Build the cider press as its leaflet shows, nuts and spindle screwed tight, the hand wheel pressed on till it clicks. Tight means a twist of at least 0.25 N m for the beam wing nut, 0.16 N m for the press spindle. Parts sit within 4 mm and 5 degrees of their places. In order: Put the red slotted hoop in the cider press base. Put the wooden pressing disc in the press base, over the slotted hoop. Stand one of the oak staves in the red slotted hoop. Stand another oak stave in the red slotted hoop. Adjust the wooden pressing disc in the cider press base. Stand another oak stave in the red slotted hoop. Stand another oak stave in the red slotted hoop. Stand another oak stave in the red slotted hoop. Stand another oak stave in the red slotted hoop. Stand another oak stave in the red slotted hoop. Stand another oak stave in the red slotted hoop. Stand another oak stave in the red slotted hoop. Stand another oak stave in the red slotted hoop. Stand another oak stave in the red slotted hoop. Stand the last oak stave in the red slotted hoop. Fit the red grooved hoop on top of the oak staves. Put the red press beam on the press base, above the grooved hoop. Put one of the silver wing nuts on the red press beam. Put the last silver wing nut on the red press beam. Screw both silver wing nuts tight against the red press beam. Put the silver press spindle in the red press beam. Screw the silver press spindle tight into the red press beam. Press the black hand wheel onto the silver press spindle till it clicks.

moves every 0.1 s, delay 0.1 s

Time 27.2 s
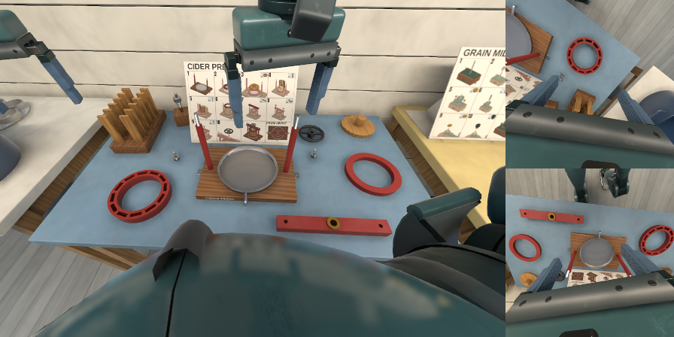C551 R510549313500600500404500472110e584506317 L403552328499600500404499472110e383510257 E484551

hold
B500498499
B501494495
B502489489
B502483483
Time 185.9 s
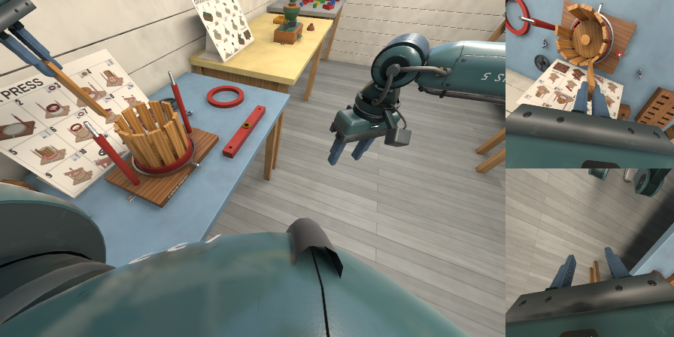C551 R555588326500600500404500473054e612523277 L404544350505597522464523410009e374534278 E514551

L550480535494522505500e535445536
L549479535495522505500e544446536
L551488536494523505500e552454536
L549500535494522505500e554469535
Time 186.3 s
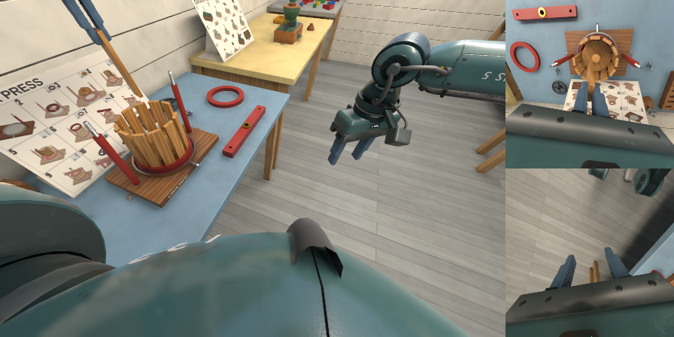C551 R555588326500600500404500473054e611523277 L426536366503599511434510425009e389511295 E514551

L539523528494518504500
L526544519493513503500
L512550510
L504546503499502500500
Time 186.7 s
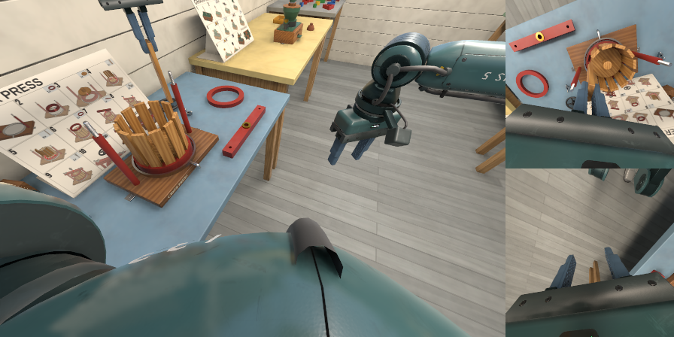C551 R555588326500600500404500473054e612523277 L441548376499600500418499443009e408505309 E514551

L500541499
L500539500
L500539500
L500538500
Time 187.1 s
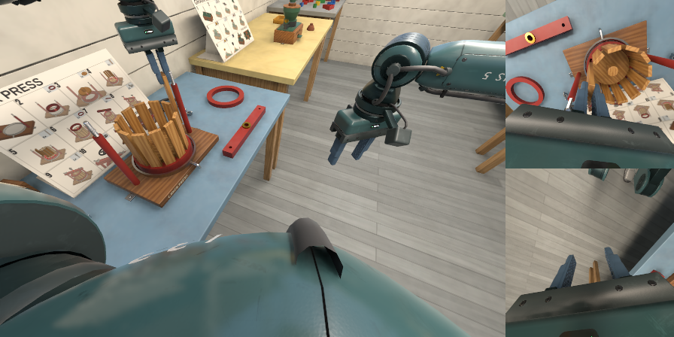C551 R555588326500600500404500473054e612523277 L441566376499600500417499444009e406511310 E514551

L499533500e500504502
L499527500e503499502
L500515500
L500506499
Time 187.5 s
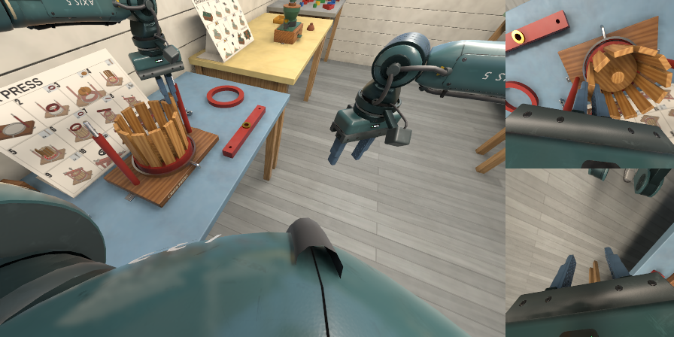C551 R555588326500600500404500473054e612523277 L441579376499600500417499444009e405513311 E514551

L500502500
hold
hold
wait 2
L499503500
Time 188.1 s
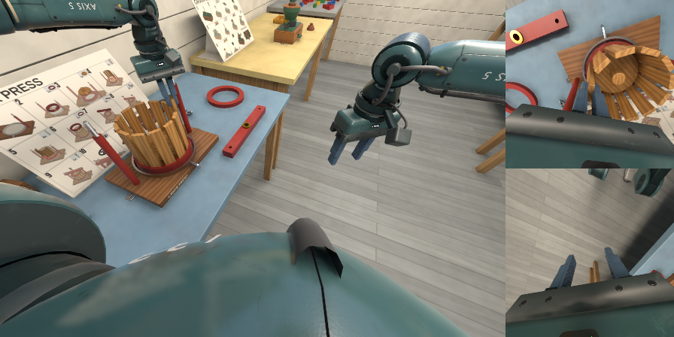C551 R555588326500600500404500473054e612523277 L441580376499600500417499444009e405514311 E514551

L497506500
L497510499
L499513500
L500515500e503501503
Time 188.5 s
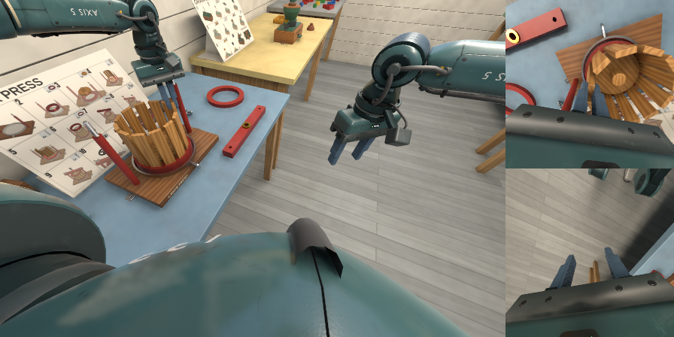C551 R555588326500600500404500473054e612523277 L440583376499600500417499444009e405515311 E514551

L500516500e505498503
L500509500
L500503500
hold
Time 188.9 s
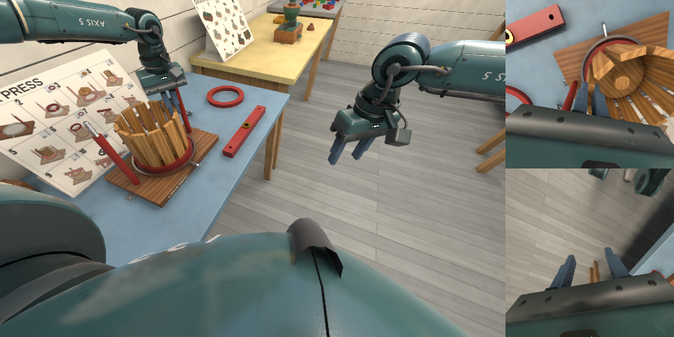C551 R555588326500600500404500473054e612523277 L440588376499600500417499444009e406515312 E514551

hold
R509501487 L500501500500499500517
R519501473 L500500500
R528501462
R531501456 L500497500
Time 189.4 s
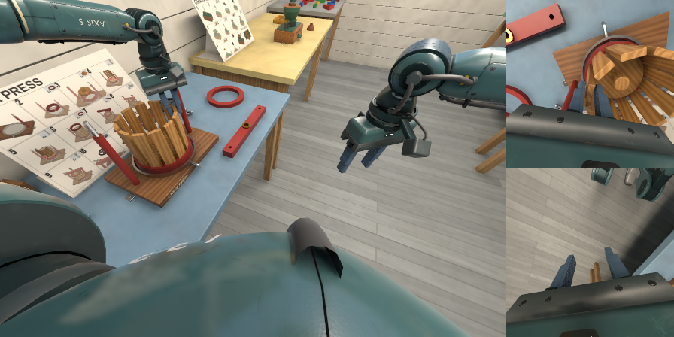C551 R560588318500600500404500473054e616523272 L440589376499600500418499443022e406515312 E514551

R526501461 L500483500
R519501472 L500467498
R510501486 L503454491500501500500
L507449480
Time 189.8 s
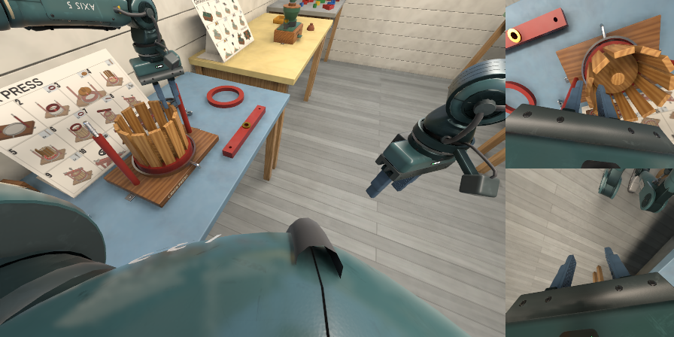C551 R570589304499600501404500473054e627526255 L440579376499600500418499443026e406512311 E514551

L511453466
L514461455
L516466449499500499500e481489475
L517469447e483492476
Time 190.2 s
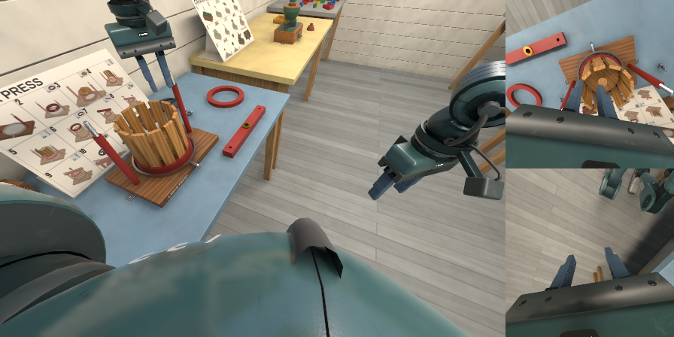C551 R571589304500600500404500473054e628526254 L446559360499600501417499444026e401503301 E514551

L516470447e487492477
L516471450e490491479
R500499500 L513476460
L509484472
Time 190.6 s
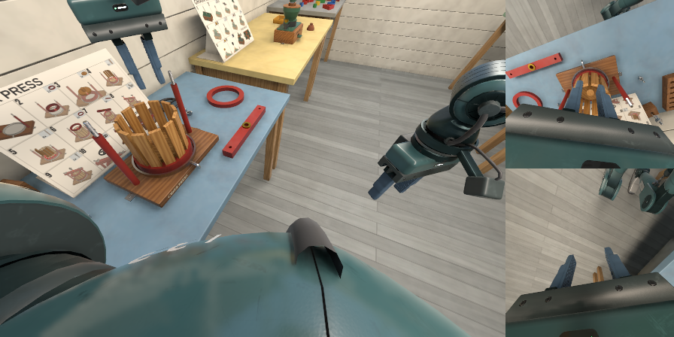C551 R571589304500600500404500473054e628526254 L452546338499600501417500444026e395499291 E514551

L505493485
L502498495
hold
hold
L500500500 B500499502
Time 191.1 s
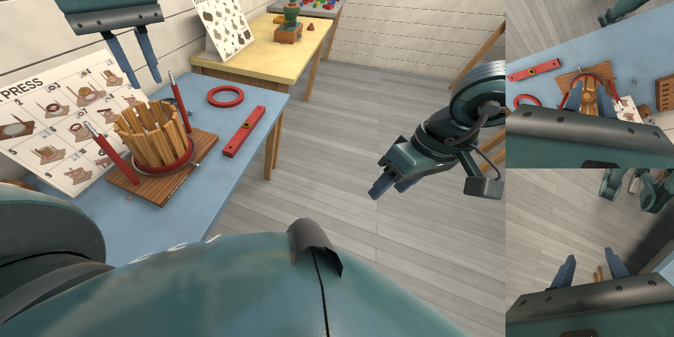C551 R570589304500600500404500473054e628526254 L454543333500600500418500443026e394497288 E514551

B502498507
B504496514
B506494522
B509492529
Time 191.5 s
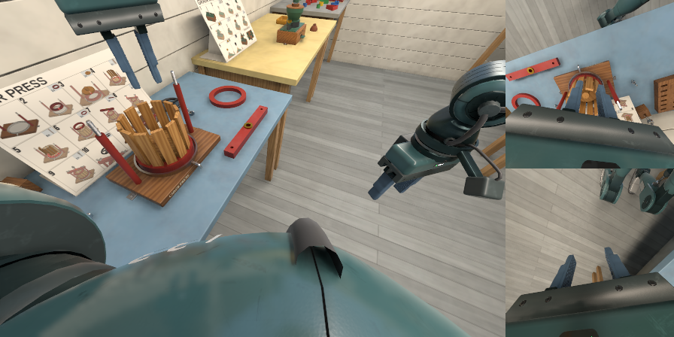C551 R571589304500600500404500473054e628526254 L454543333500600500418500443026e394497288 E514551

B511490536
B513488543
B514487549
B516485555
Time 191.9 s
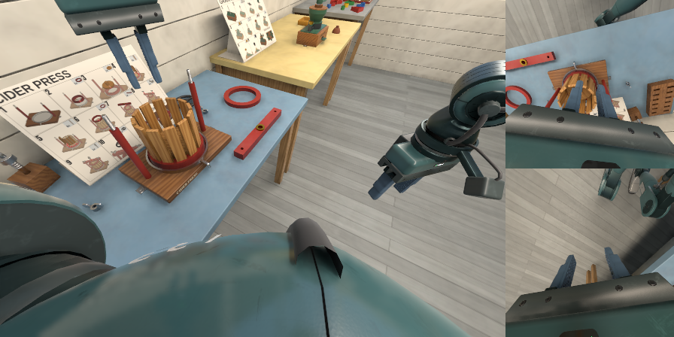C551 R571589304500600500404500473054e628526254 L454543333500600500418500443026e394497288 E514551

B518484561
B520482566
B521481570
B522481574
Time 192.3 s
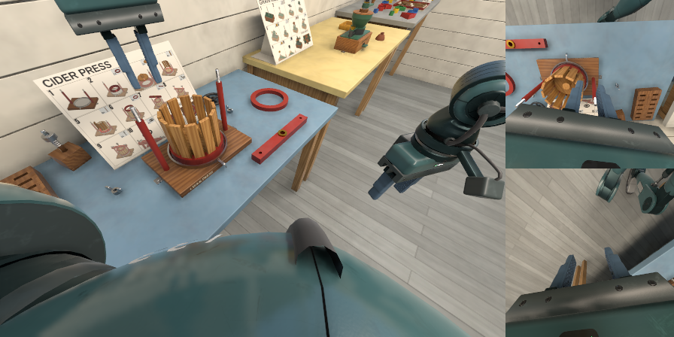C551 R571589304500600500404500473054e628526254 L454543333500600500418500443026e394498288 E514551

B523480577
B524479580
B524479581
B525478583
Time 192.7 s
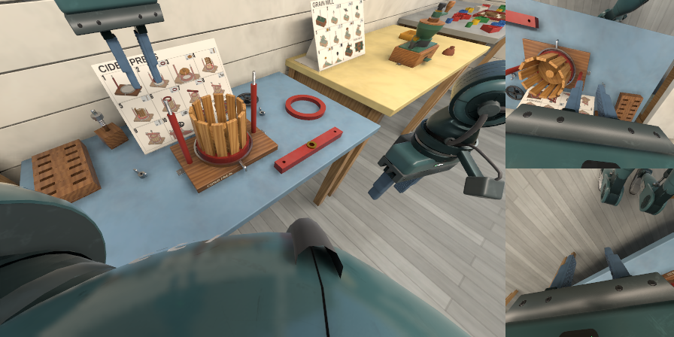C551 R570589304500600500404500473054e628526254 L454543333500600500418500443026e394498288 E514551

B525478584
B525478584
B525478583
B525479581
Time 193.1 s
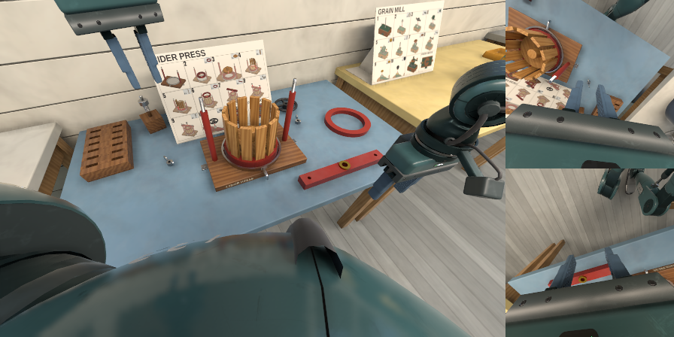C551 R570589304500600500404500473054e628526254 L454543333500600500418500443026e394498288 E514551

B524480578
B523480575
B521481573
B520482569
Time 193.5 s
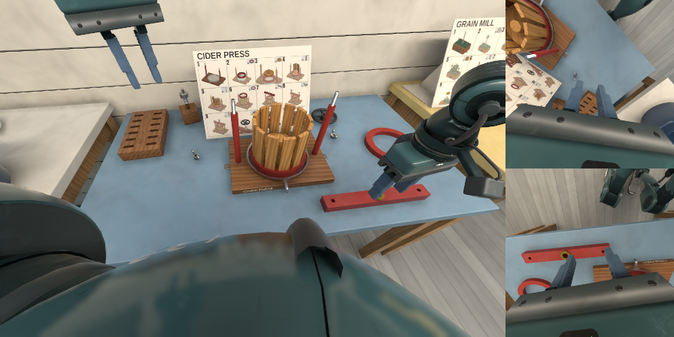C551 R571589304500600500404500473054e628526254 L454543333500600500418500443026e394498288 E514551

B519483564
B517484558
B515486552
B514487547
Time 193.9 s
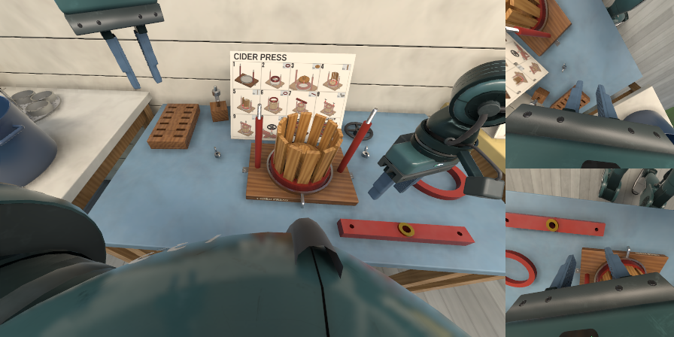C551 R570589304500600500404500473054e628526254 L454543333500600500418500443026e394497288 E514551

B512489540
B510491533
B507493526
B505495519
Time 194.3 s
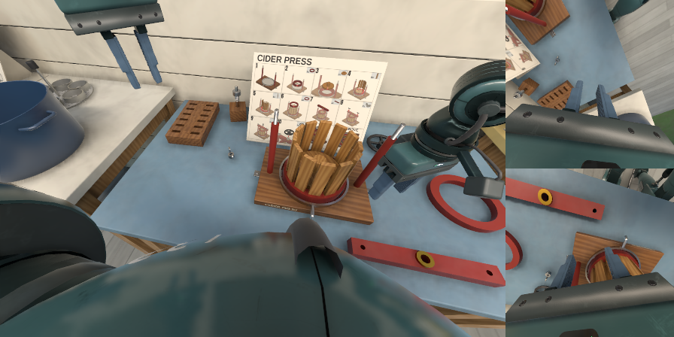C551 R570589304500600500404500473054e628526254 L454543333500600500418500443026e394497288 E514551

B503497512
hold
hold
hold
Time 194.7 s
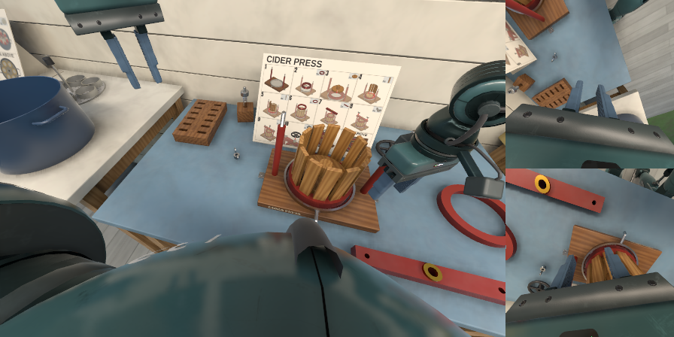C551 R570589304500600500404500473054e628526254 L454543333500600500418500443026e394497288 E514551

hold
L499500500
L496499501500499500500
L493498501501498499500
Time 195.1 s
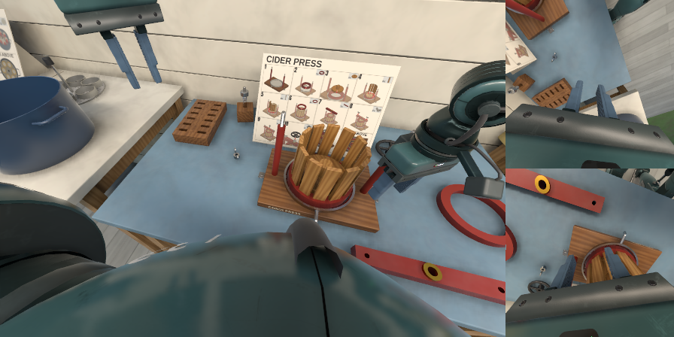C551 R570589304500600500404500473054e628526254 L454543333500600500418500443026e394497288 E514551

L491498502501498499500e495500492
L489498501501497499500e495499490
L487496502502496499500e493501489
L485496502502496499500e491503489
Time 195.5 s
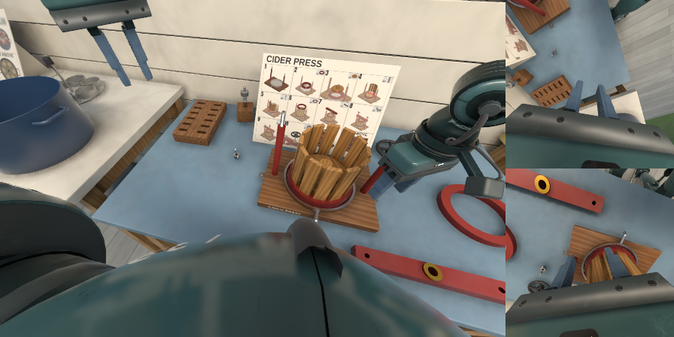C551 R570588304500600500404500473054e628526254 L449542333501600502420502440026e392498285 E514551

L483497502502496498500e490503488
L481497501502495498500e489505486
L480498500502495497500e488507485
L479498500502495497500e488508484
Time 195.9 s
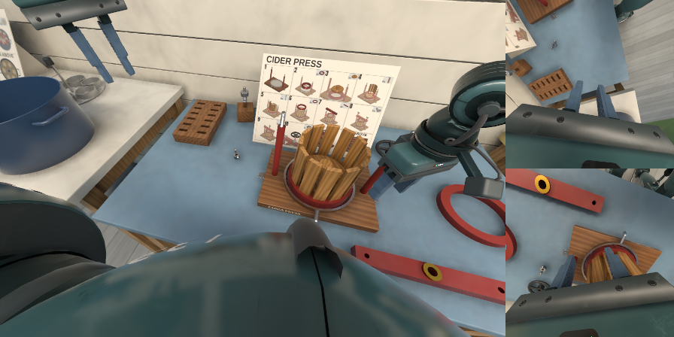C551 R571589304500600500404500473054e628526254 L442541334504600505425506435026e387500280 E514551

L478499500502495496500e488509484
L478500500502495496500e488511484
L479501500502495495500e488514485
L480503499501496494500e488516486
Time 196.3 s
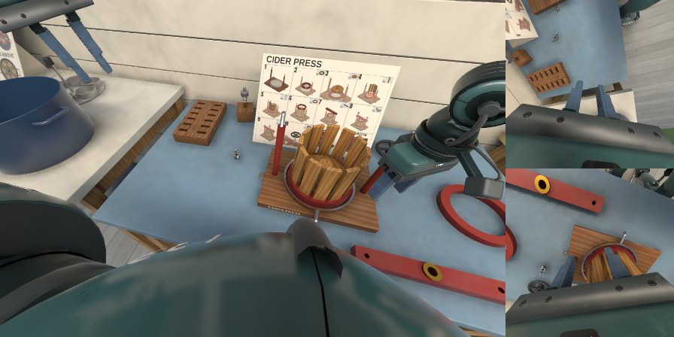C551 R571589304500600500404500473054e628526254 L432541334510599509430513429026e382504273 E514551

L481505499501497494500e488518487
L483507499501497494500e488520488
L486509499501498493500e489522490
L489510500501499493500e491522493
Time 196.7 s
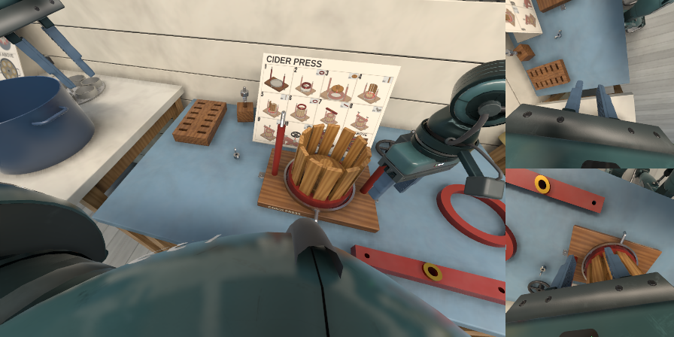C551 R571588304500600500404500473054e628526254 L424543333520597511436522426026e376513267 E514551

L493511501501500493500e492523496
L497511502500501493500e493525500
L500512502500503493500e495524503
L504512503501504493500e497522505
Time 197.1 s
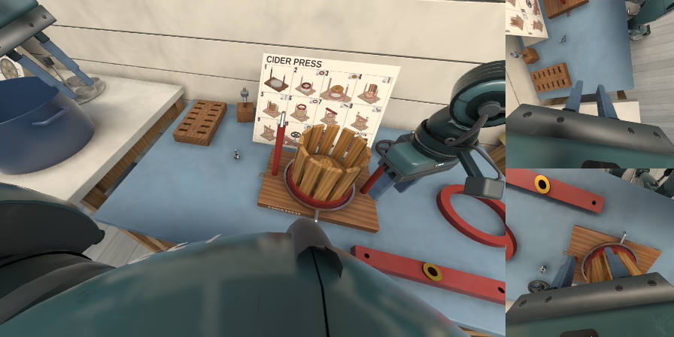C551 R571589304500600500404500473054e628526254 L422548334531594512438530427026e372523265 E514551

L508511505501505494500e498523509
L512511505501506494500e500522514
L515510505500506495500e501519514
L517507505500507496500e503516517
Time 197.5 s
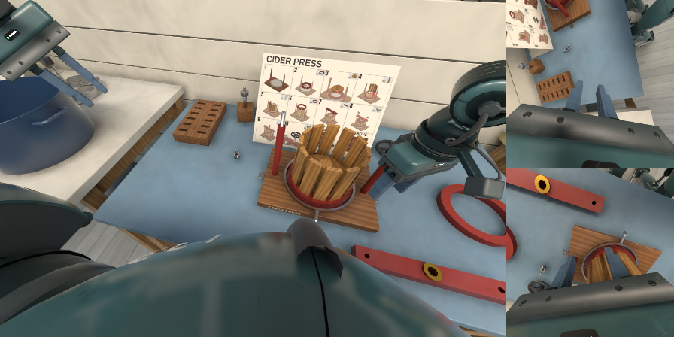C551 R571589304500600500404500473054e628526254 L426553336541591510436537433026e372533269 E514551

L519506504499507497500e505514519
L521505503498506498500e506511520
L522503502498506500500
Re499499500 L521501501498506501500e508502521
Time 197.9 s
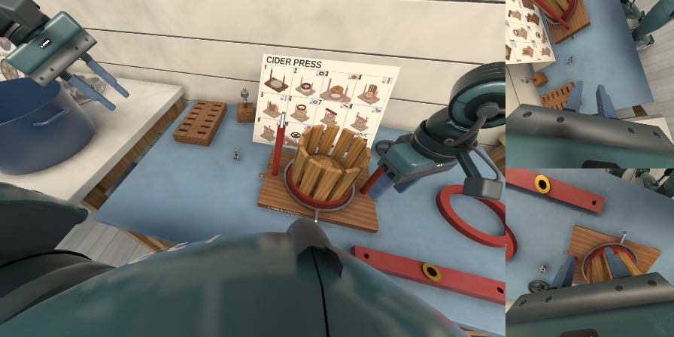C551 R571589304500600500404500473054e628526254 L434556338545589504431538438026e374540277 E514551

Re499500500 L520500500497505502500e508494518
Re499500500 L521496499497505503500e509490520
L522495498497505505500e512490521
L517495499498504507500e511488518
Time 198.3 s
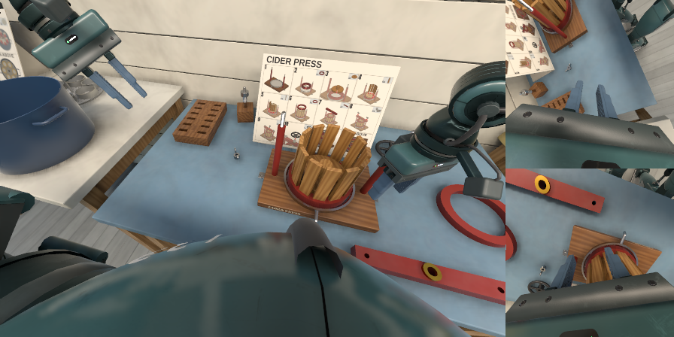C551 R570589304500600500404500473054e628525254 L443555338542591497425533443026e377539286 E514551

L513496498499503507500e510488516
L512494498500503507500e510486514
L510494498500503508500e509482511
L508493499500501508500e509483510
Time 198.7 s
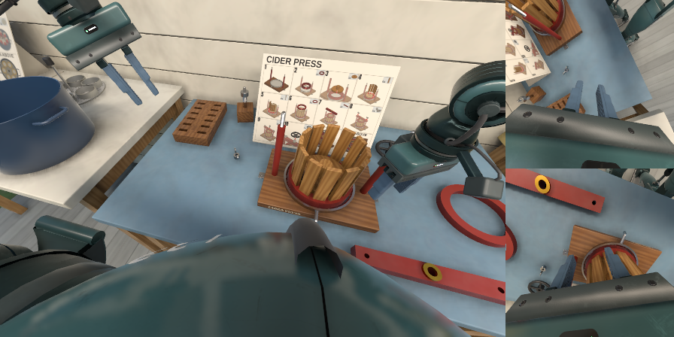C551 R571589304500600500404500473054e628525254 L449553337532595494419524446026e382534293 E514551

L506493499501500508500e509482508
L504493499501500508500e508482506
L502493499501500508500e508482505
L501493499501500508500e507483503
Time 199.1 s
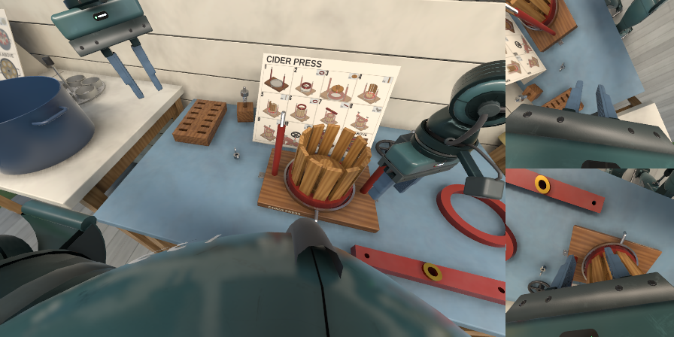C551 R571589304500600500404500473054e628525254 L451550336520598495417514447026e385526297 E514551

L500493499502499508500e507484502
L499493499502499507500e506485501
L498494500502499506500e505486500
L498494500501498505500e504487499
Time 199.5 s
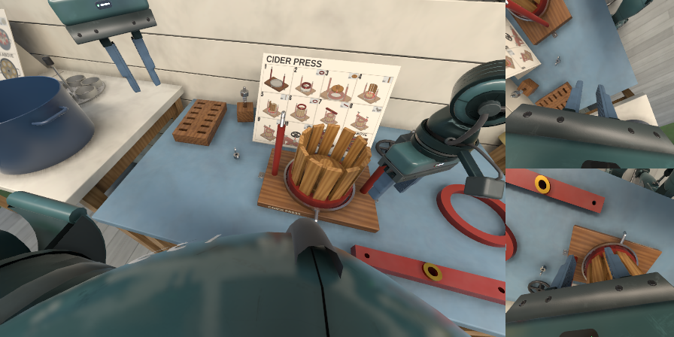C551 R570588304500600500404500473054e628525254 L451546336509600497416506446026e388519298 E514551

L498495499501498505500e504489499
L498495499501499504500e503492499
L498496500501499503500e502494499
L499498500501499502500e502495499
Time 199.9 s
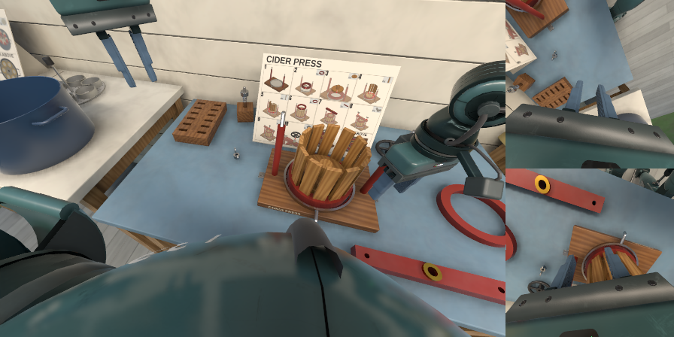C551 R571589304500600500404500473054e628525254 L450544336502600499417501444026e390514297 E514551

L499499500e501496499
L500499500500500501500
hold
L500500500
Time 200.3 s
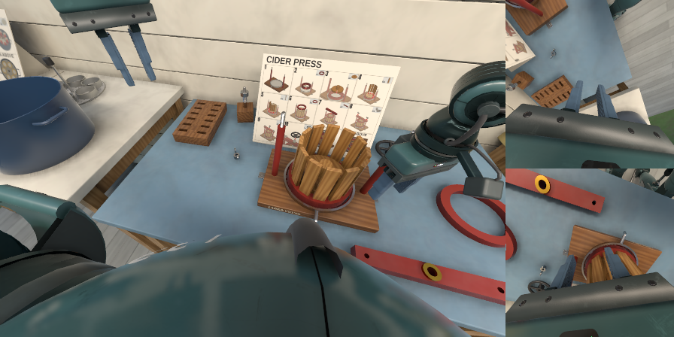C551 R571589304500600500404500473054e628525254 L450544336500600500417500443026e390513297 E514551

hold
R500500500500500500494 L500500500500500500540
R509503503500504500500 L504509504500495500540
R524509507500509500500 L511523510500488500540
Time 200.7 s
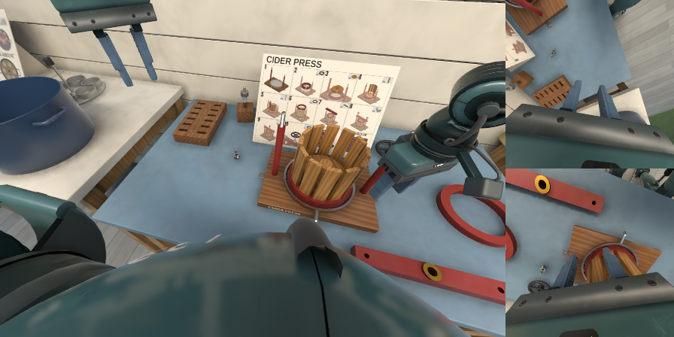C551 R571589304500600500404500474048e628525254 L450544336500600500418500443036e391513297 E514551

R539515511500515500500 L518538516500482500532
R550519514500520500500 L524548521500476500500
R556520516500522500500 L526553523500473500500e519504521
R558521517500523500500 L526555524500472500500e522505522
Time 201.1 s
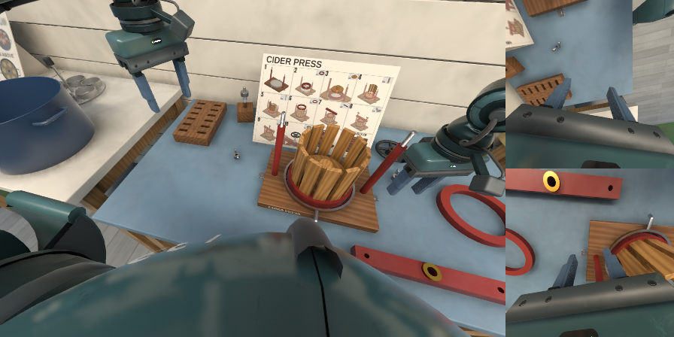C551 R589596309499600500400499498048e631530248 L458562344500600499439499421071e395515303 E514551

R557521516500523500500 L527555524501472500500e525508524
R557521516500523499500 L527555524501472499500e528512525
R557521517500522499500 L527555524501473499500e531514525
R557521517500522500500 L526555525501473500500
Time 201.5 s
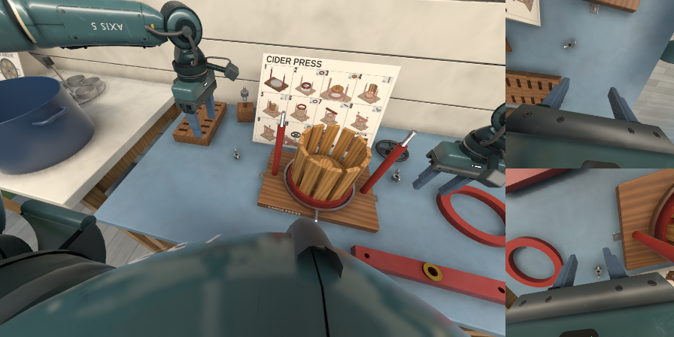C551 R614605316500600500405500532048e632534245 L470585354500600500476500403072e406518313 E514551

R557520517500523500500 L526554525501472500500
R556520517501523499500 L527554524500472499500
R547517515501519499500 L523547521501476499500
R534512511501513499500 L516534516501483500500
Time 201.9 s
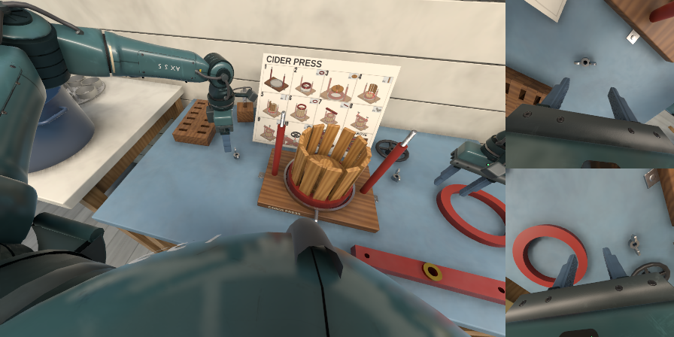C551 R636613323499600499419500559048e631538250 L480606363500600499512499401072e421527324 E514551

R519507507501508500500 L510519510501490500500
R508503504 L505508504501495499500
R501501502500501499500
R500499502 L500500501
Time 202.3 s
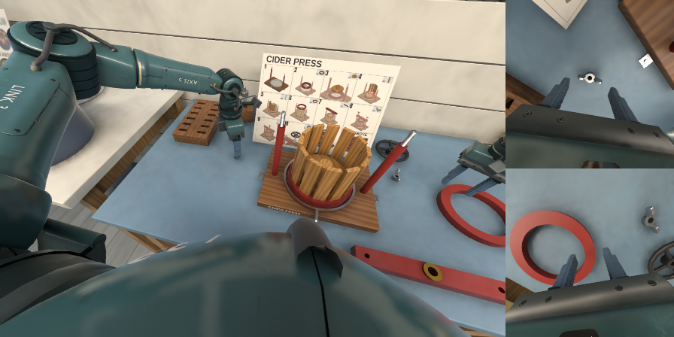C551 R646617326500600500428500570048e629541255 L485616367500600500529500404072e429533327 E514551

R500499501500500500500 L500500501
hold
hold
hold
hold
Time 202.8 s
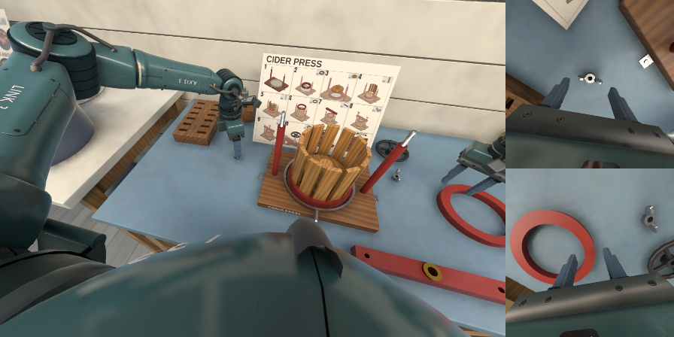C551 R646616326500600500428500570048e629541256 L485616367500600501529500404072e428533327 E514551

hold
R499500501
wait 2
R500503500
R501514500
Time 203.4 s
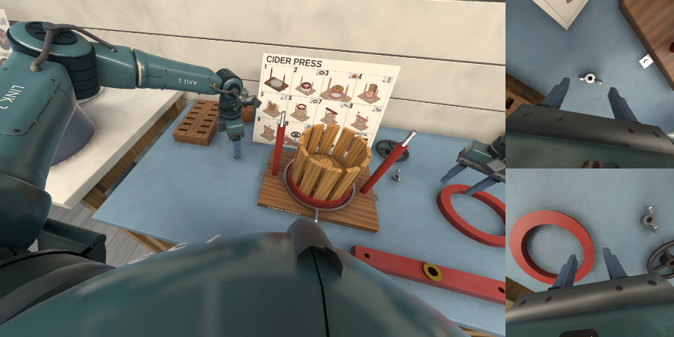C551 R646616327500600500428500570048e629541256 L485616367500600501529500404072e428533327 E514551

R502526500
R501529500
R500523501
R500513500
